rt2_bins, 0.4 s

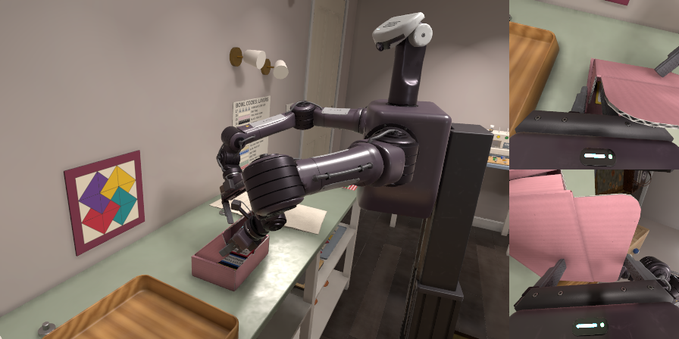R 499 38 1022, -49 54 -68, -77 10 63, 110. L 505 151 950, 68 -9 -72, -7 -100 5, 25. Base. Camera 137 983 1517, 31 -90 -32, -94 -34 4

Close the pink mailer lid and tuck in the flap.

0 128 128 128 128 128 128 0 119 129 138 128 128 128 198 128 128 128
